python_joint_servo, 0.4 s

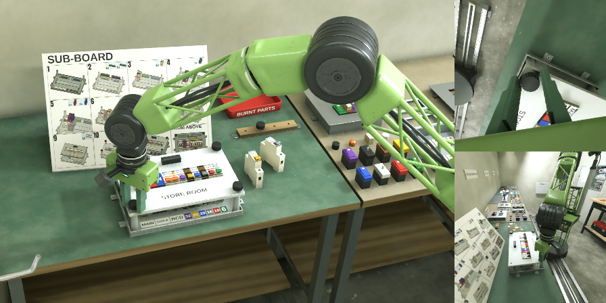R joints -19 46 78 0 55 -72, 944 305 78, 0 0 -100, 100 3 0, 31. Torso joints 566. Base. Camera 176 1213 1165, 40 -68 -61, -84 -54 5
arm.servo_j([-0.332, 0.803, 1.370, -0.001, 0.967, -1.264])
arm.gripper.move(0.031)
torso.move(0.566)
base.move(0.000, 0.000, 0.000)

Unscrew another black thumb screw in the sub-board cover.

arm.servo_j([-0.332, 0.803, 1.369, -0.002, 0.968, -0.614])
